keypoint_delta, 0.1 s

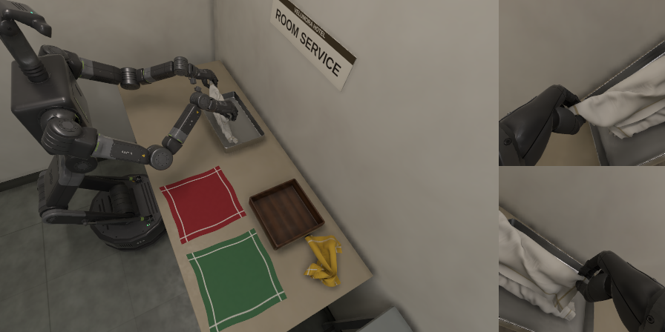R -30 935 942, 21 97 11, 87 -24 43, 0, tips 16 45 121, 21 60 125, 4 59 124, -13 54 122, -27 56 109. L -133 933 1149, 22 97 11, -87 25 -43, 0, tips 15 -49 121, 20 -60 126, 3 -57 124, -13 -52 122, -28 -54 110. Base. Camera 1875, 7 82 56, 100 -8 0

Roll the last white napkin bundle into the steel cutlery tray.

R500500500t503522489i499482493m500494497r500500500l500501500 L500500500496501499504499503t504480489i500522491m501506497r500500500l500500500 B508496500
